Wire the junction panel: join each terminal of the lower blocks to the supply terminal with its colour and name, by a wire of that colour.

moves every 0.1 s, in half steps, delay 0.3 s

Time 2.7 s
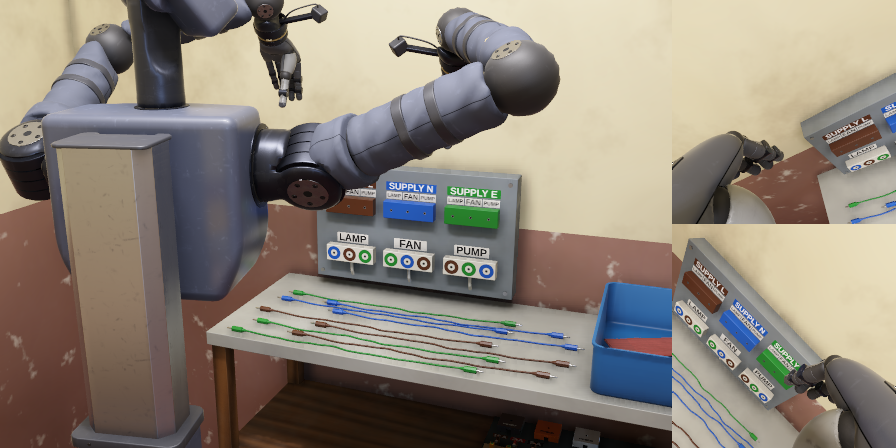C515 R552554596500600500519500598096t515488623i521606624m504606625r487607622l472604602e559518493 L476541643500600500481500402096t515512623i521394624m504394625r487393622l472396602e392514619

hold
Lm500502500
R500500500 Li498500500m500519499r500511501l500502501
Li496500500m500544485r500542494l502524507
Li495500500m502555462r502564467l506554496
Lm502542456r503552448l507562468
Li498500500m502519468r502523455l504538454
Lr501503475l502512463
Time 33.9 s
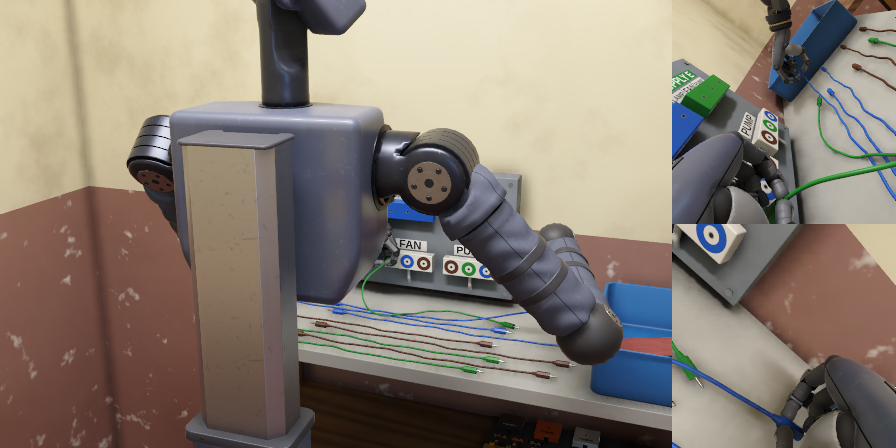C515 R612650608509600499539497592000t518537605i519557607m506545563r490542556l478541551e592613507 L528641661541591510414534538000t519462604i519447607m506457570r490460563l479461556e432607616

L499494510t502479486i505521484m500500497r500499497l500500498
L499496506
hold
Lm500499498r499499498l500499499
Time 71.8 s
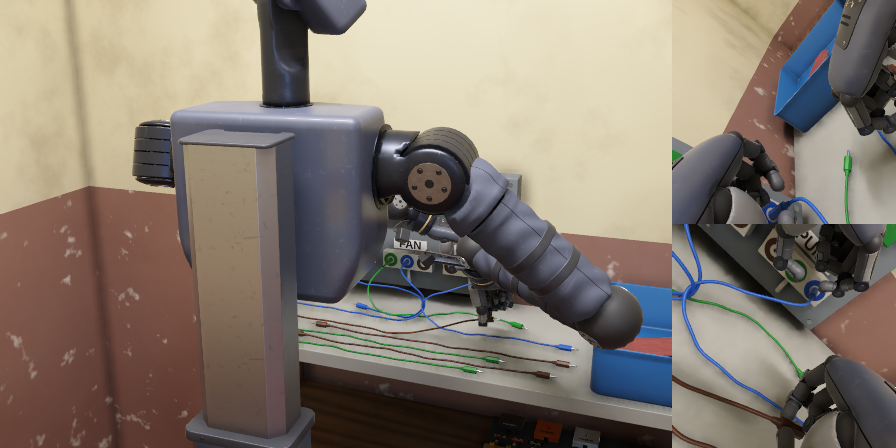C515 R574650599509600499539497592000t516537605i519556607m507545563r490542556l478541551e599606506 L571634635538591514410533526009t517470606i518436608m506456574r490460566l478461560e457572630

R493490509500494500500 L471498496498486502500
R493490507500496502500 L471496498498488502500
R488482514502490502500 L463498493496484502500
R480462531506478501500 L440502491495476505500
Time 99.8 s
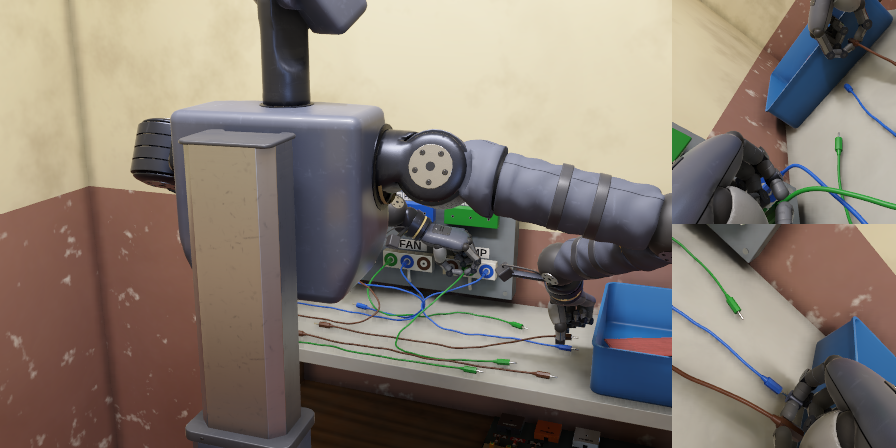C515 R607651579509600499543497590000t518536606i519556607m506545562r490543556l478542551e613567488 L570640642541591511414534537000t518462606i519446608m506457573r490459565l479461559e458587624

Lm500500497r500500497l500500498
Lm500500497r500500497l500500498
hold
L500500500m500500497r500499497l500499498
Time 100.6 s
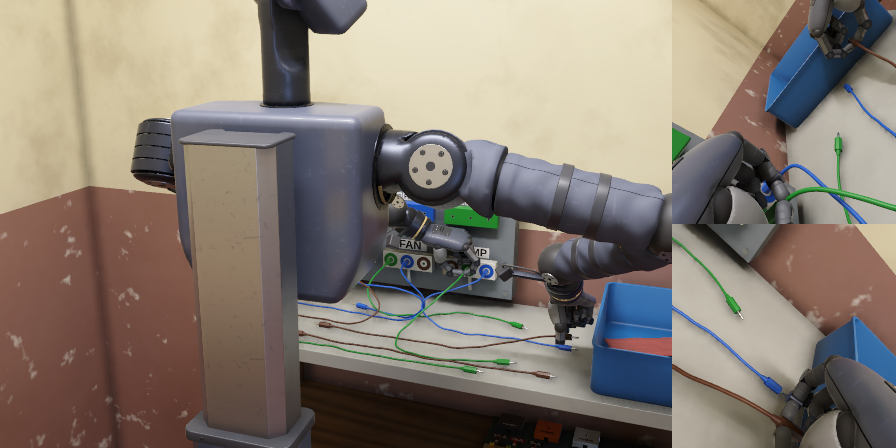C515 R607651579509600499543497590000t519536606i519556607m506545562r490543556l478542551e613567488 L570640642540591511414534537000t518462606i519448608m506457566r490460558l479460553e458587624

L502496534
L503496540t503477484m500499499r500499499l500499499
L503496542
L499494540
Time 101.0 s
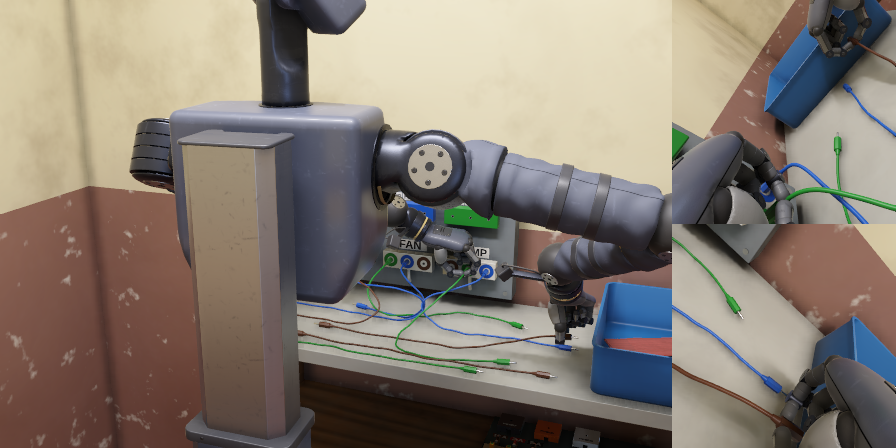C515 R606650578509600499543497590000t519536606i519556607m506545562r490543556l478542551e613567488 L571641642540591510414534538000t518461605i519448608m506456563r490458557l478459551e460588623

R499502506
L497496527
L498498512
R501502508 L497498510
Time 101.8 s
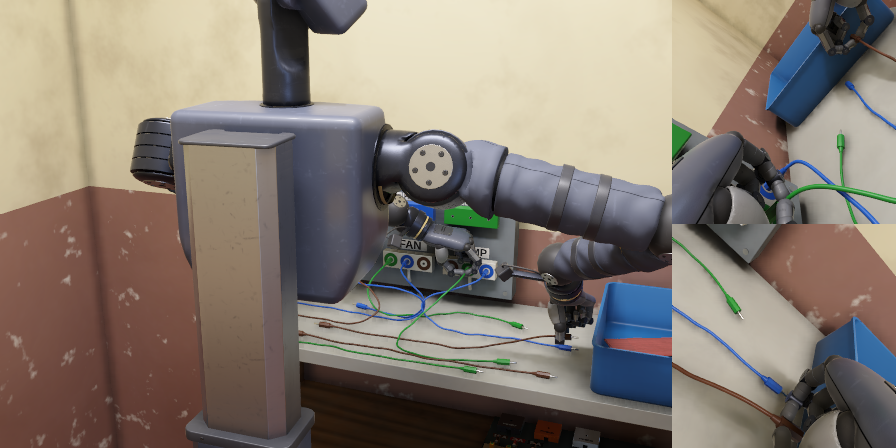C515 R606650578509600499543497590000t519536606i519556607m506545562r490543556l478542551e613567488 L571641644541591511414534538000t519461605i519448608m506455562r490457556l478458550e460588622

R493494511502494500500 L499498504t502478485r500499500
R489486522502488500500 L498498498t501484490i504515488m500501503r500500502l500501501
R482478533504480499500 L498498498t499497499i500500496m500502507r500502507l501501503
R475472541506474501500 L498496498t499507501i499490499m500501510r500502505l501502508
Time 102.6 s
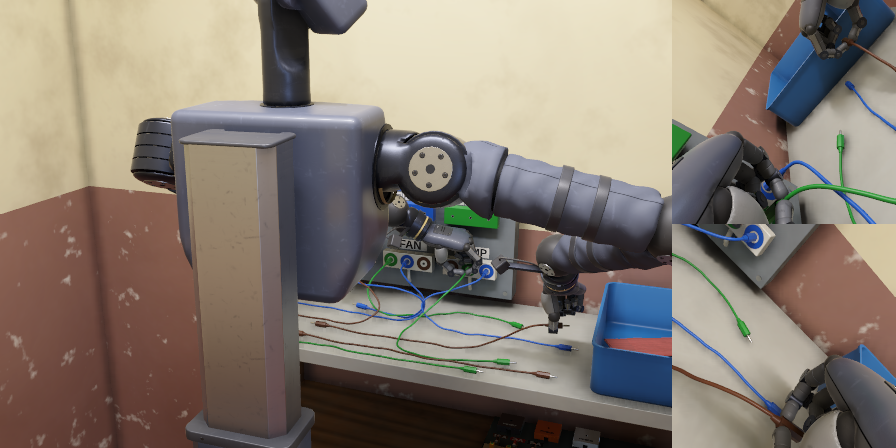C515 R604647584509600502532495595000t519536606i519556607m506545562r490543556l478542551e613568489 L571641643540591511414534537000t518461606i519446608m506457567r490459560l478459552e459588623

R478478533506478501500 L457484475494476503500t500499499e467396539
R483484524504482501500 L463492480494482503500i500501500l500500501e489396526
R486492518502486502500 L469498480492488503500e492438513
R488494516502488502500 L473500479495488505500e472502506
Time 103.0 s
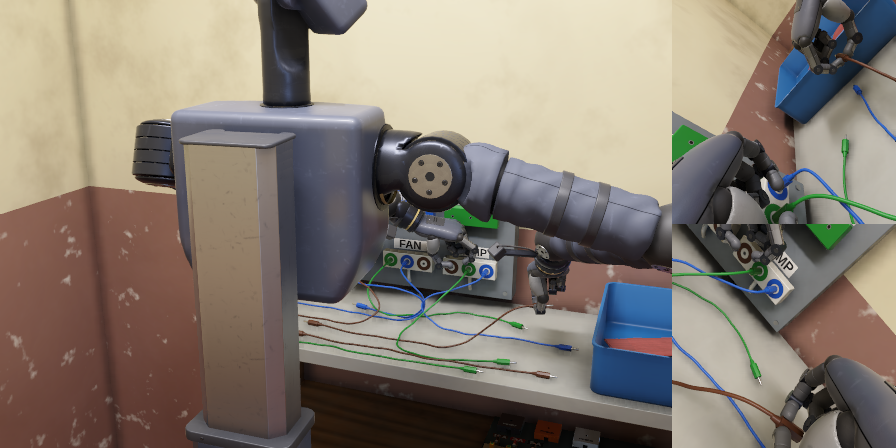C515 R598641594507599509512490599000t519536606i519556607m506545562r490543556l478542551e613572492 L566634641538592513410533530010t518471607i518435608m506457572r490460566l479461558e450577631

R486492516504490501500 L474498485497486504500e460540501
R482490518504490499500 L473496491496484502500
R475490525504482499500 L460498487494478503500
R464492533506474501500 L443502483495470505500
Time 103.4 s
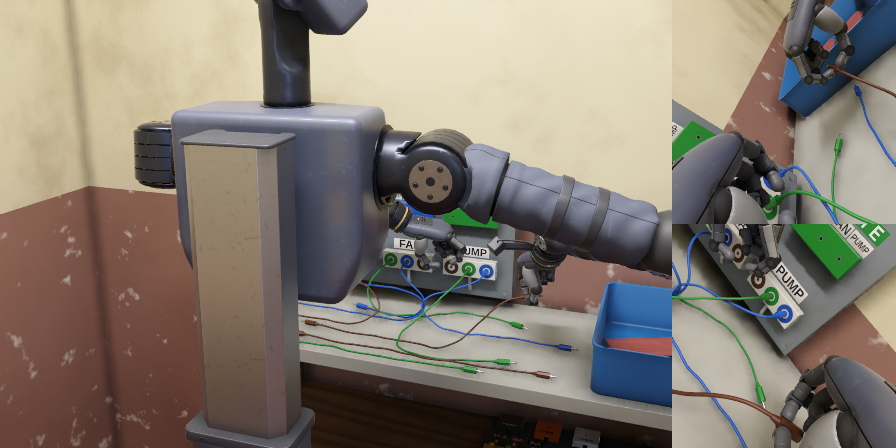C515 R594638599505599513498488599000t519536606i519556607m506545562r490543556l478542551e613575494 L558633636534593515406531516009t518470606i518436608m506457574r490460566l478461559e446564634

R454492538506470501500 L432504487495466505500
R450496539506468501500 L428506489495464505500
R449498539508468501500 L426508489493464507500
R448500537508468501500 L428510489493464507500
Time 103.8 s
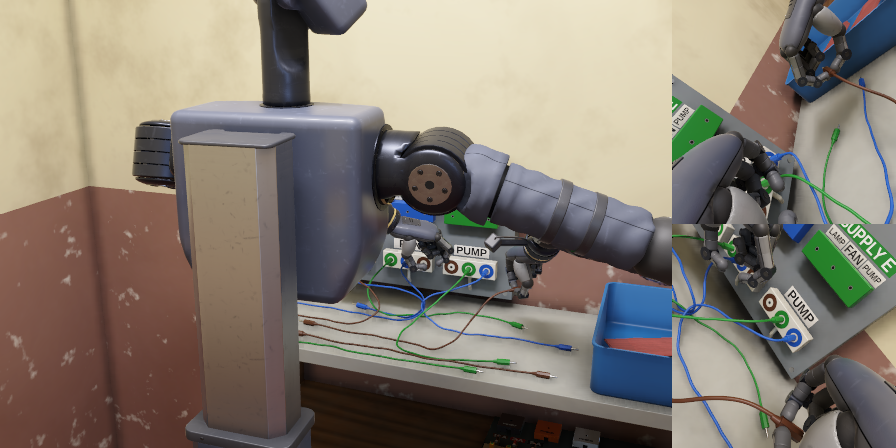C515 R590636604503599516487485598000t519536606i519556607m506545562r490543556l478542551e613579498 L551633634530594516405530502009t518470606i518436608m506457574r490460566l478461559e434578633

R448502537508468501500 L430510489493464507500
R448502537506470501500 L430512489493464507500e458518483
R446500537506470501500 L428510489493464507500e460512485
R446500537508468501500 L426510489493466507500
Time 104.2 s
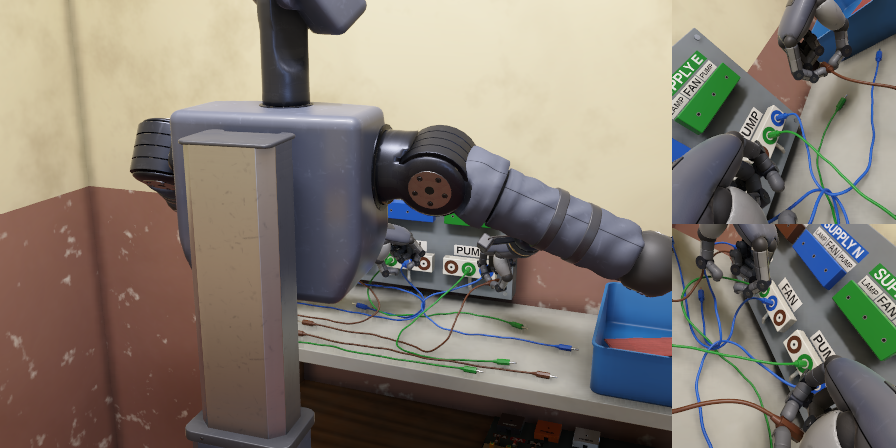C515 R577635614498598522462479590000t519536606i519556607m506545562r490543556l478542551e611586506 L532634631520596519407525472009t518470606i518436608m506457574r490460566l478461559e421587628

R448502537508468501500 L428512489493466507500
R448500537508468503500 L428510489493464507500
R448502537506468503500 L428510489493464507500
R449502539508470501500 L428514487493466507500e468506484
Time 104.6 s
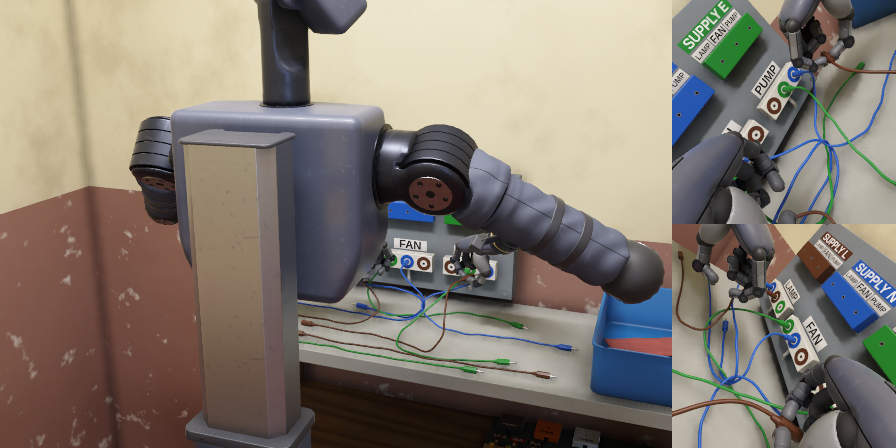C515 R565636622491596526443474578000t519536606i519556607m506545562r490543556l478542551e608593517 L516636629511598517417518447009t518470606i518436608m506457574r490460566l478461559e411591624

R447504541508470501500 L425524481493466507500
R447508545508470501500 L420532476493464507500
R454518554506472499500 L423544467493468507500
R463530561504478499500 L429554463493472507500
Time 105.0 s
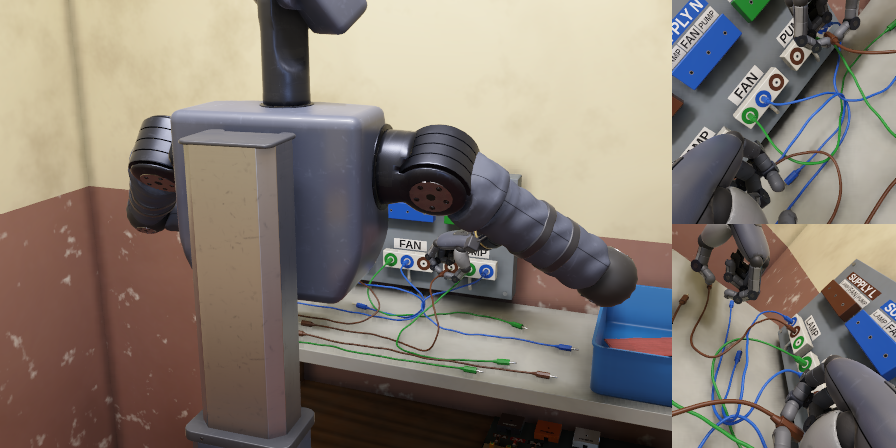C515 R554636630483595528427469560000t519536606i519556607m506545562r490543556l478542551e603599529 L500639626502599514434512426009t518470606i518436608m506457574r490460566l478461559e403594620

R475530554504484501500 L445550465495480505500
R485522538504490501500 L464536474498488502500
R494510519502496500500t501520489 L482520484500494502500
R499502506 L493508493e500498500
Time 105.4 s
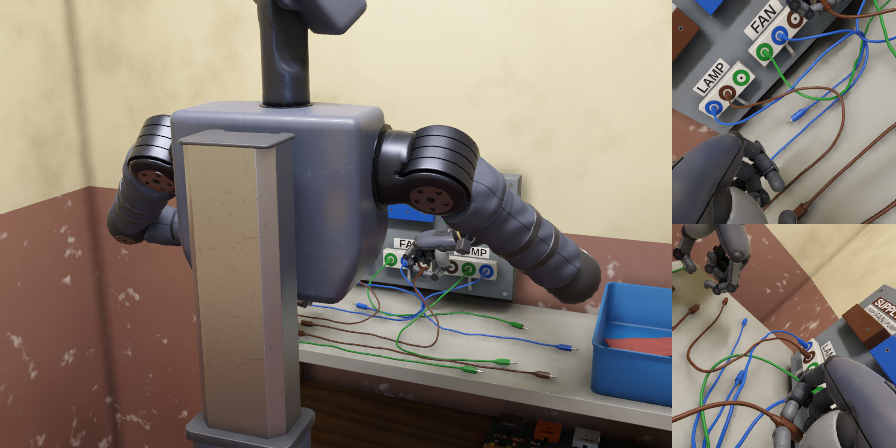C515 R544640642477593528416467543000t519536606i519556607m506545562r490543556l478542551e594604544 L483648620495600508453505412009t518470606i518436608m506457574r490460566l478461559e395598613

hold
hold
hold
hold
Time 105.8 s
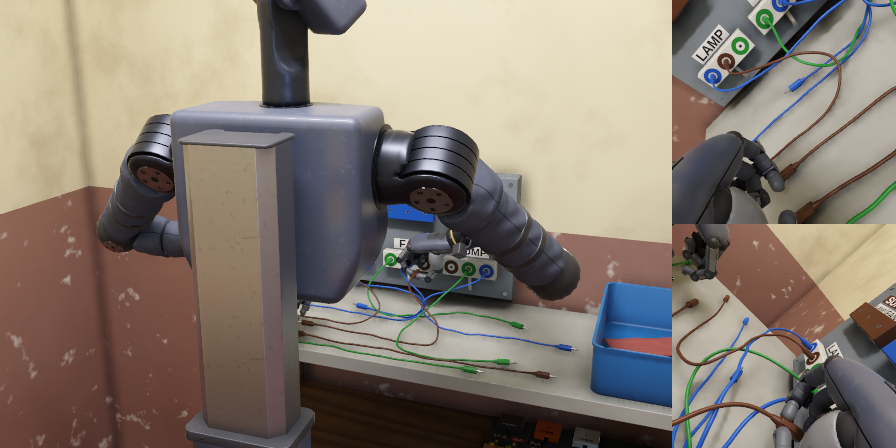C515 R542643647475593528414466538000t518536606i519556607m506545562r490543556l478542551e590605550 L478653616493600507458504409009t518470606i518436608m506457574r490460566l478461559e392600609

hold
hold
hold
hold
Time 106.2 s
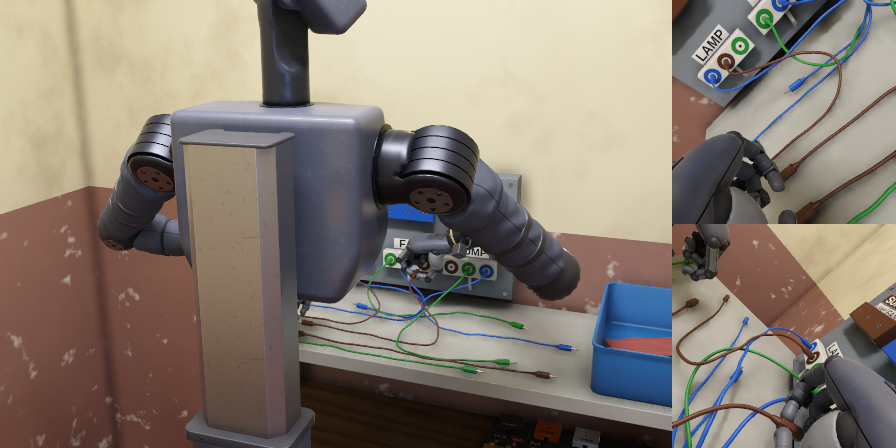C515 R542643647476593528414466538000t518536606i519556607m506545562r490543556l478542551e590605550 L478653616493600507458503409009t518470606i518436608m506457574r490460566l478461559e392599610

hold
hold
hold
R500500502 L500502500
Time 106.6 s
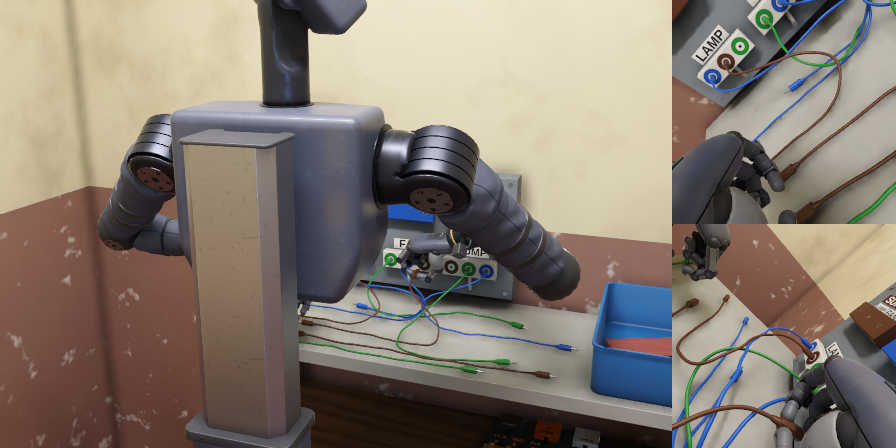C515 R542643647476593528414466538000t517536606i519556607m506545562r490543556l478542551e590605550 L478653616493600507458503409009t518470606i518436608m506457574r490460566l478461559e392599610

R506500513 L502516500
R509498525 L502532498498500500500
R512498531 L502540498
R512498533502500498500 L502540498
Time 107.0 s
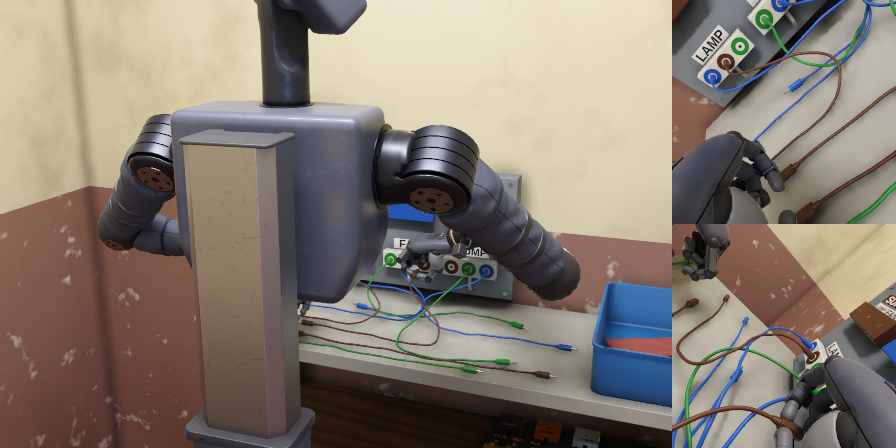C515 R542643647476593528414466538000t517536606i519556607m506545562r490543556l478542551e590605550 L478653616493600507458503409009t518470606i518436608m506457574r490460566l478461559e392600610

R511500525 L500534498
R506498515504500499500 L500522500
R505500509504502499500 L500512500
R507498509
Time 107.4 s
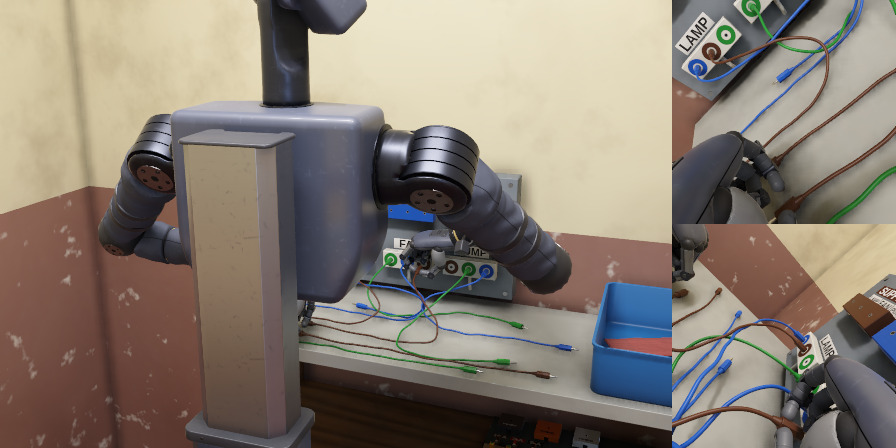C515 R544643653476593528414466538000t517536606i519556607m506545562r490543556l478542551e587604556 L479660616493600506458502409009t518470606i518436608m506457574r490460566l478461559e393602608

R511494509504504498500
R513488510507504495500
R516486514508504497500
R516488516506504499500
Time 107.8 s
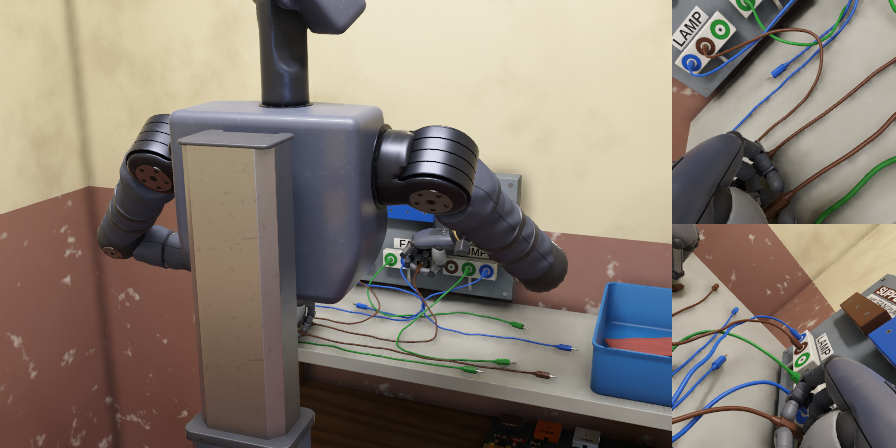C515 R544642655476592531414466538000t518536606i519556607m506545562r490543556l478542551e586604556 L479664615493600506458503409008t517470606i518436607m506457574r490460566l478461559e393603607

R510496515504502499500
hold
R505500507
hold
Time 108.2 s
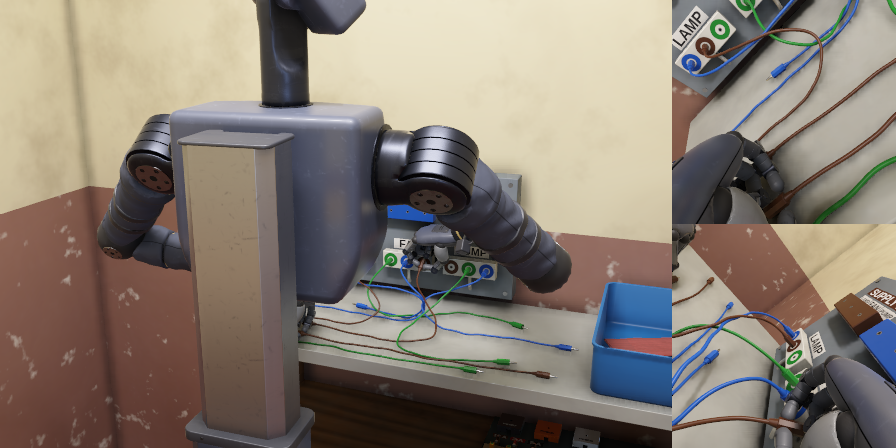C515 R546640656479591535414466538000t517536606i519556606m506545562r490543556l478542551e588603555 L479664615493600506458503409008t517470606i518436607m506457574r490460566l478461559e393603607

Li500500501
Rt506520489 Lt501499501
R505500505 Lt500496501i500504501
R500502498 Lt500495500i500505500
R495504489496500501500
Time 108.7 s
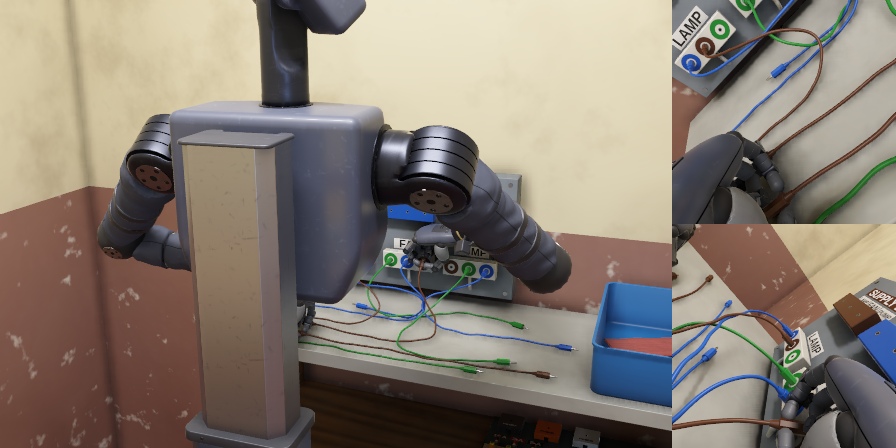C515 R546640657480591537414466537000t516536606i519556606m506545562r490543556l479542551e588604555 L479664615493600506458503409008t517470606i518436607m506457574r490460566l478461559e393603607

R490508481494500503500 Li501505500
R487512479492498503500
R487510479492498503500 Lt501502500i500500501
R488510483494498503500 L498502500t501492496i501508496m500500499r500500499l501500499
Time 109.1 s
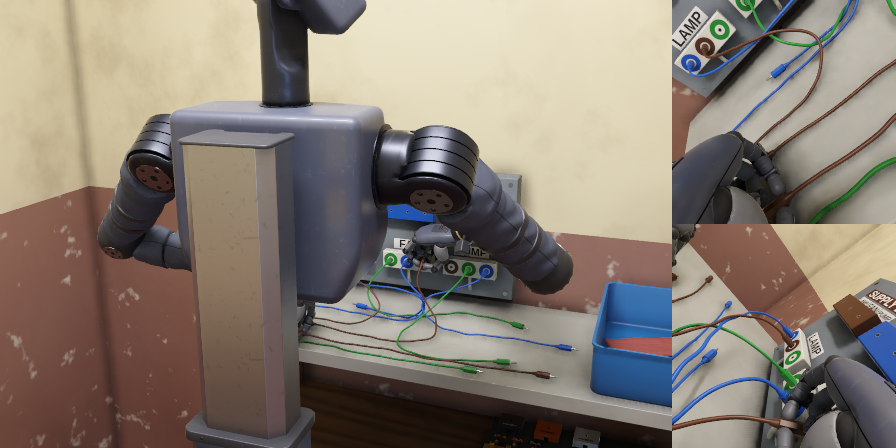C515 R546640656480591537414466538000t517536606i519556606m506545562r490543556l478542551e588604554 L479664616493600506458503409003t517466606i518440607m506457574r490460566l478461559e393603607

R493506491 L500488500t503483490i503516490m500500497r500500497l501500497
L501470506t504477486i505521485e502488512
L507452519500498500500m500500497r500500497e505480522
L512444531t503479487m500500497r500500497l500500498e509478525
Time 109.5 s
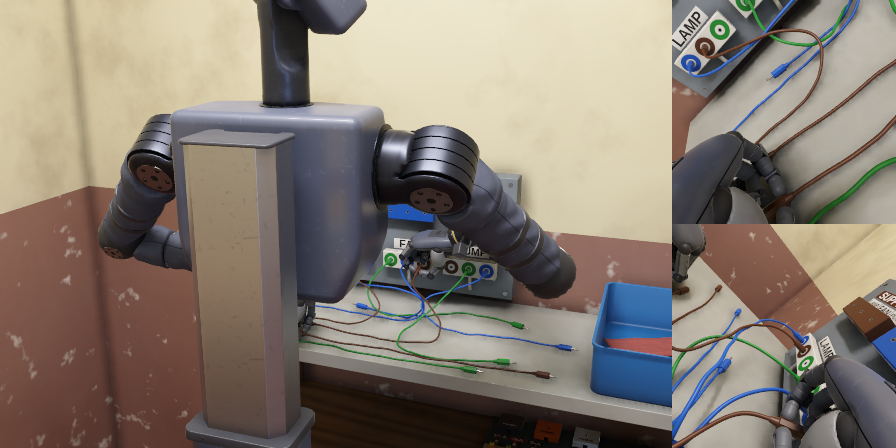C515 R543643651478592532414466539000t518536606i519556606m506545562r490543556l478542551e589605552 L479664616493600506458503409002t517466606i519443607m506457574r490460566l479461559e393603607

L514452530m500500497l500500498
L511468525m500500497r500500497l500499498
L506484513m500500497r500500497l501499498
hold
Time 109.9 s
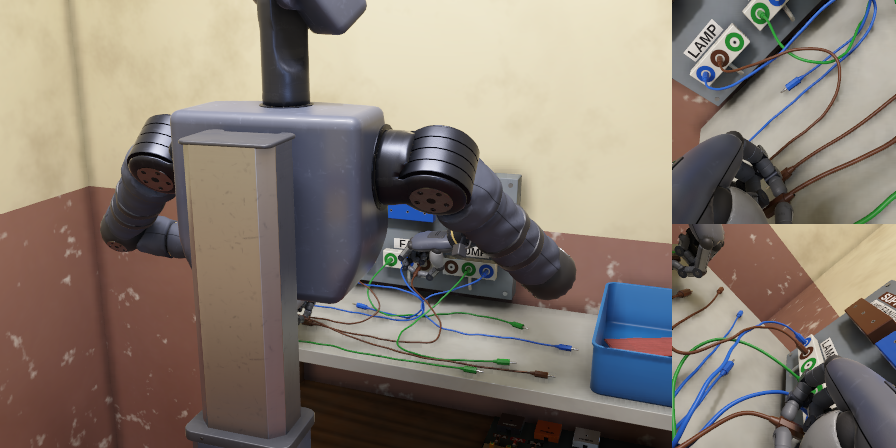C515 R543643651477592532414466538000t518536606i519556606m506545562r490543556l478542551e589605552 L480656618493600506459503409000t518463604i519444607m507457571r490460563l479461556e394600611

Li505521485m500500497r500499498l500499498
hold
hold
Lm500499498r500499498l500499499
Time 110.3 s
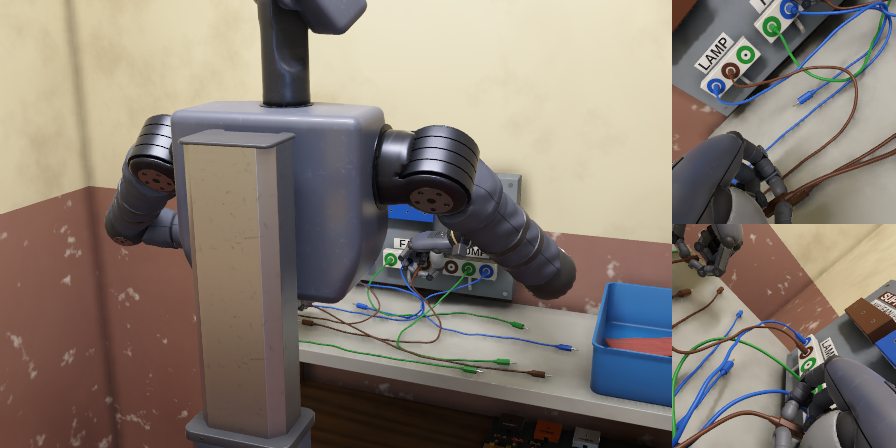C515 R543643651477592532414466538000t518536606i519556606m506545562r490543556l478542551e589605552 L482650623493600506459502409000t517463605i519443607m507457566r490460559l479460553e395598613

R498500496
R492494481
R487488459498504500500e526496464 Lr499498499
R488482435496512499500
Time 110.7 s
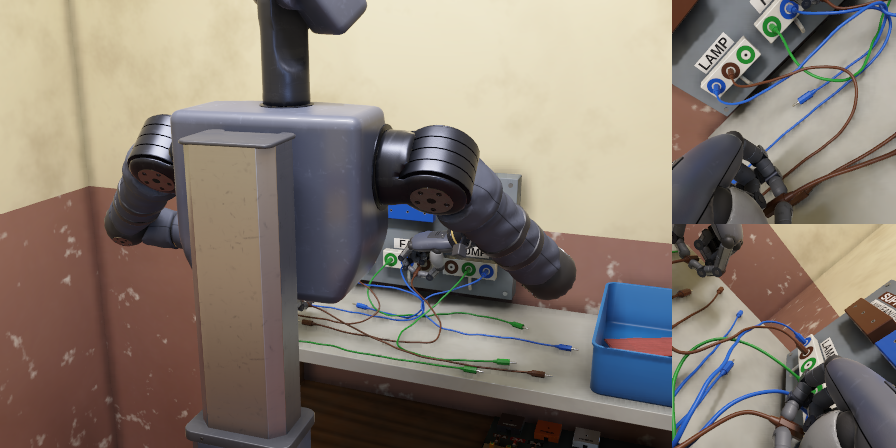C515 R543643651477592532414466538000t519536606i519556606m506545562r490543556l478542551e589605552 L482650623493600506459503409000t517463605i519443607m507456563r490459557l478458551e395598613

R498476420496520501500
R520478423494528501500
R544480436492532501500
R554484447492534501500
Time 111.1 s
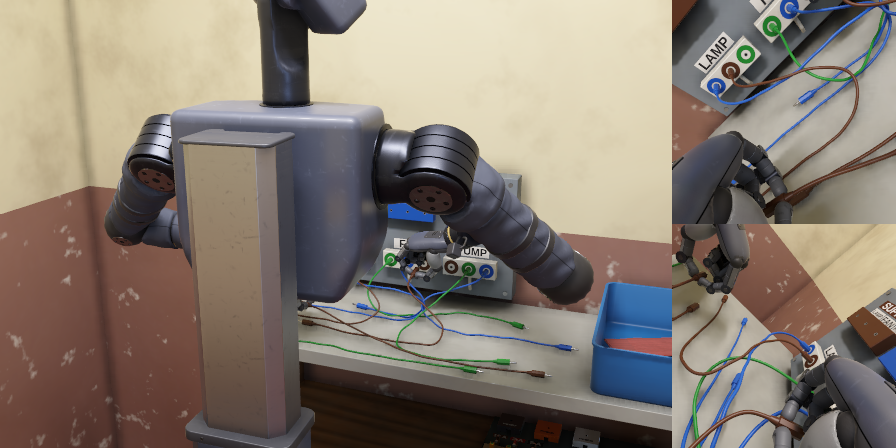C515 R541640643479593531416467542000t519536606i519556606m506545562r490543556l478542551e594605544 L482651623493600506459502409000t517463605i519443607m507456563r490457556l478458551e395598613

R556486450492534501500
R556490449490534499500
R558496448490536499500
R558504448492536499500t502521488i504480484
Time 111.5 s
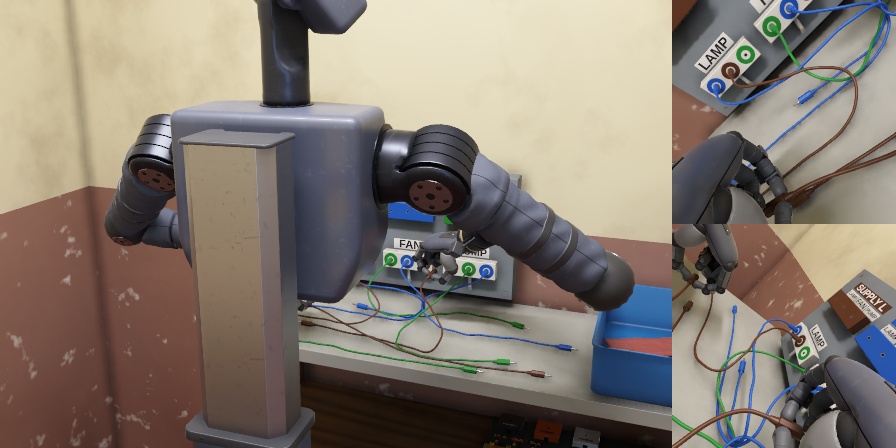C515 R550636627487594531430469564000t519536606i519556606m506545562r490543556l478542551e603600527 L482651623493600506459502409000t517463605i519443607m507456563r490457556l478458551e395598613

R556510450492536501500
R556516450490536501500
R556520450490534499500
R556520450492534499500
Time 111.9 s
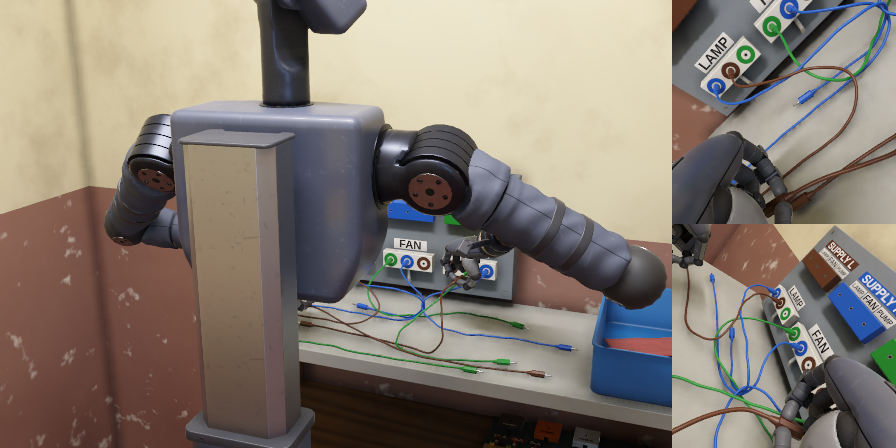C515 R563636615495596527449474582000t518536606i519556606m506545562r490543556l478542551e608593512 L482650623493600506459503409000t517463605i519443607m507456563r490457556l478458551e395598613

R556520450492536499500 L500500500
R558520448490536499500
R558520450490536499500
R556522450492536499500
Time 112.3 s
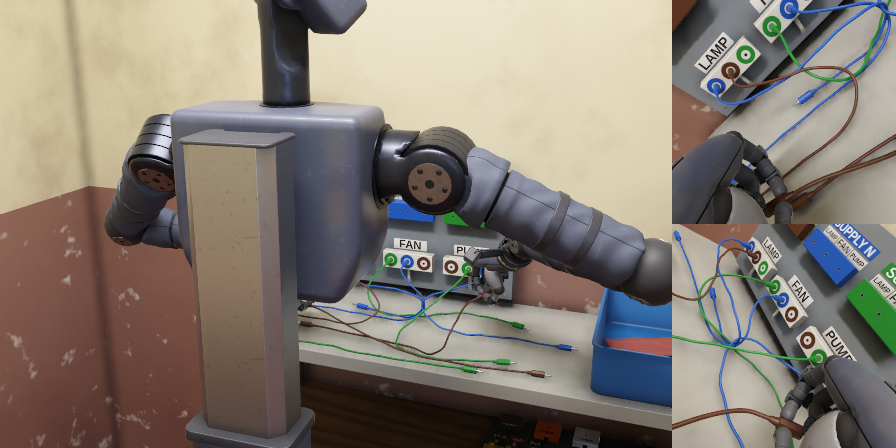C515 R575640604501598521473480594000t518536606i519556606m506545562r490543556l478542551e610586499 L482650623493600506459503409000t517463605i519443607m507456563r490457556l478458551e395598613

R556522450492536499500
R556520450492534499500
R558520450492534499500
R558522450490536499500
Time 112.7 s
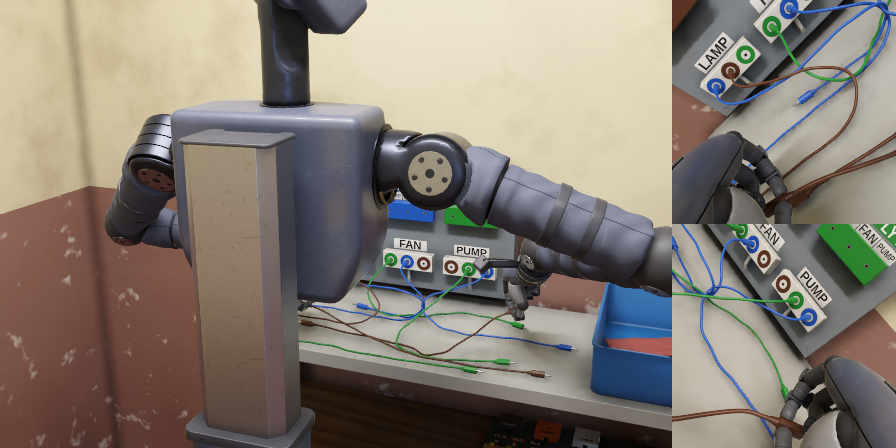C515 R588644593506599514499486599000t518536606i519556606m506545562r490543556l478542551e610579490 L482651623493600506459503409000t517463605i519443607m507456563r490457556l478458551e395598613

R554528453490536499500
R546546462492532499500
R531564474494528499500
R514562486496520499500
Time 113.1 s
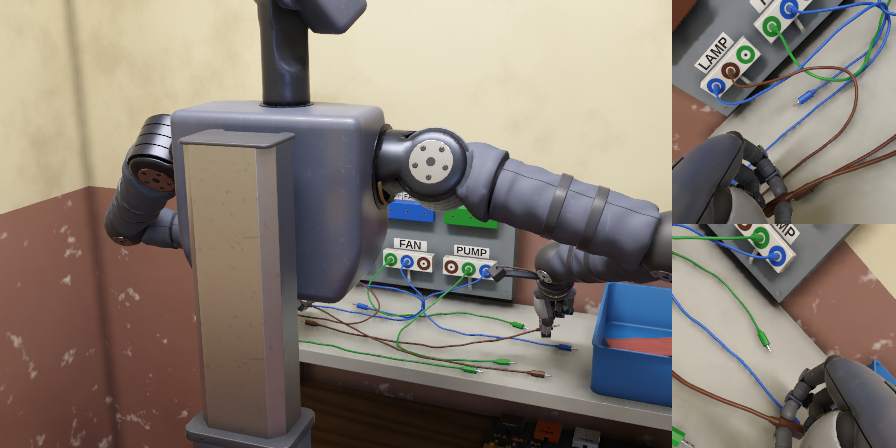C515 R600649582509599505525493597000t518536606i519556606m506545562r490543556l478542551e610572484 L482651623493600506459503409000t517463605i519443607m507456563r490457556l478458551e395598613

R503548496496512501500
R500526500
hold
R498500500500500498500
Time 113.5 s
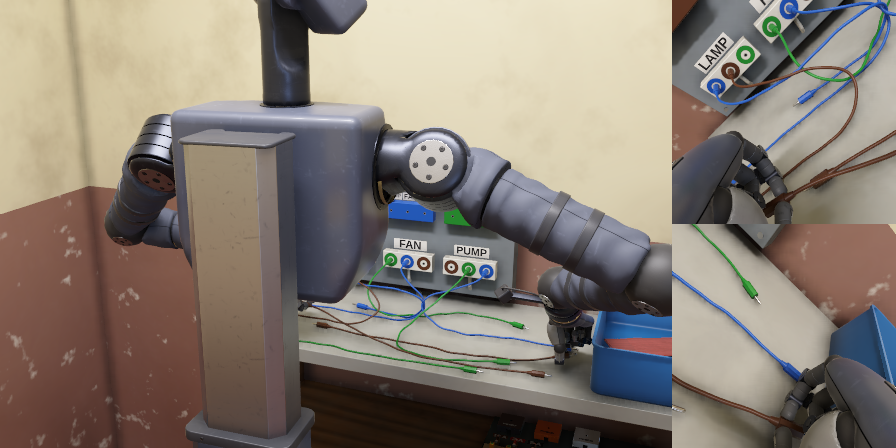C515 R606661577509600500542496591000t518536606i519556606m506545562r490543556l478542551e605582481 L482650623493600506459503409000t517463605i519443607m507456563r490457556l478458551e395598613

hold
hold
hold
hold
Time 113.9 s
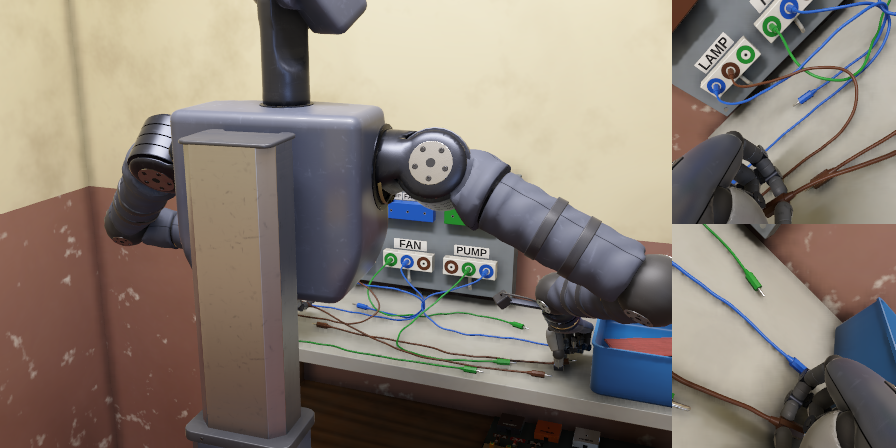C515 R606663577510600499543497590000t518536606i519556606m506545562r490543556l478542551e604586481 L482651623493600506459503409000t517463605i519443607m507456563r490457556l478458551e395598613

hold
Rt502514493i502486491
Rt500503498i500496498
Rt500499500i500501500
Rt500498501i500502500
Rt500497500i500503500
Rt500496501i500503500
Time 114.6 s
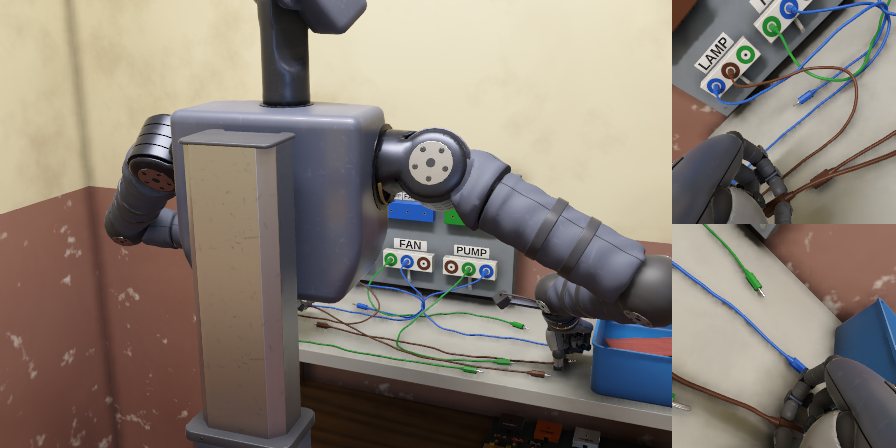C515 R606663577510600499543497590000t518536606i520556607m506545562r490543556l478542551e604586481 L482651623493600506459503409000t517463605i519443607m507456563r490457556l478458551e395598613

Rt500497500
Rt500499499i499503500m500499504r500498503l501498502
Rt500500499i499503500m500498507r500499503l501497503
Rm500499508r500498507l500498505
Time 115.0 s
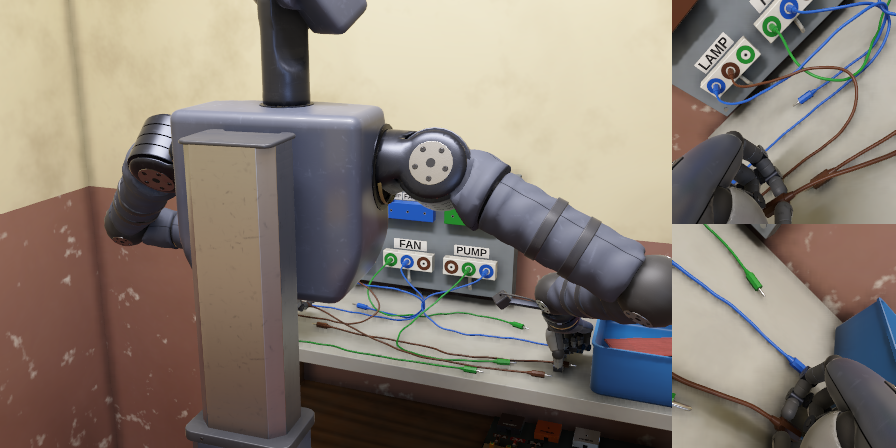C515 R606663577510600499543497590006t517532607i519559607m506545562r490543556l478542551e604586481 L482651623493600506459503409000t517463605i519443607m507456563r490457556l478458551e395598613

Ri499501501m500499507l500499504
Rm500500505r500500504
R500494500r500500502l501500502
R500478500r500500502l501500502
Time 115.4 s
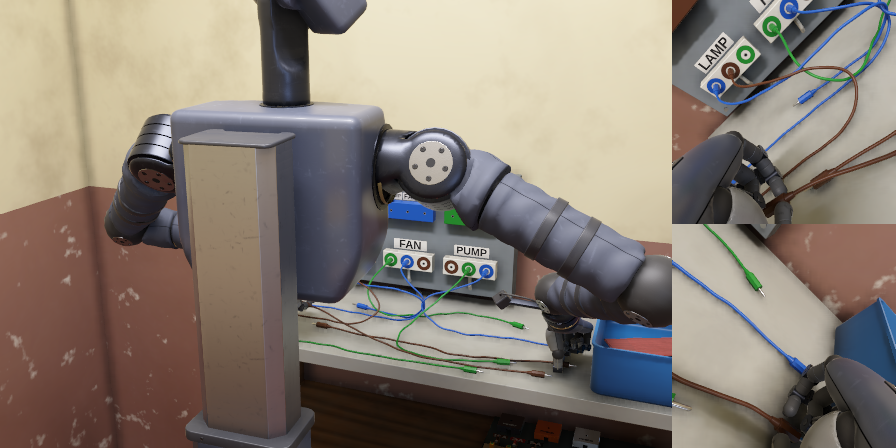C515 R606663577510600499543497590008t517531606i518563607m506543569r490541560l479539554e604586481 L482651623493600506459503409000t517463605i519443607m507456563r490457556l478458551e395598613

R500458500m500500501
R500438500l500500502e529436506
R500430500r500499501
R500440500
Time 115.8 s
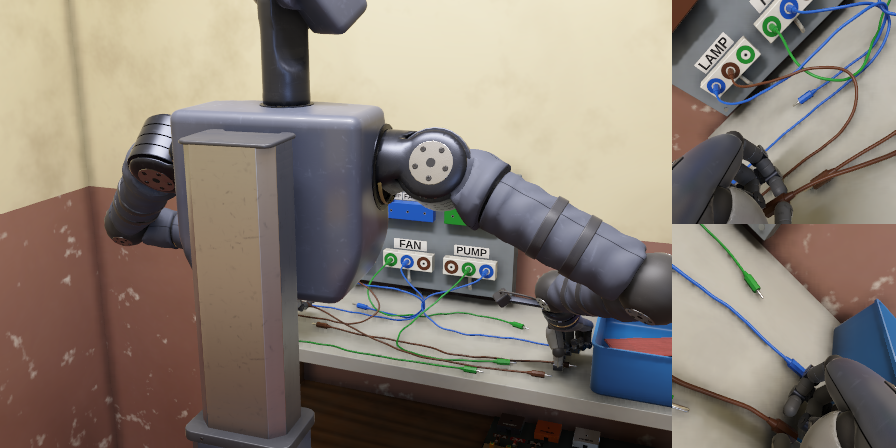C515 R606661577510600499543497590008t517531606i518563608m506543573r490541564l479539558e604585481 L482651623493600506459503409000t517463605i519443607m507456563r490457556l478458551e395598613

R500460500
R500482500
hold
R500500500
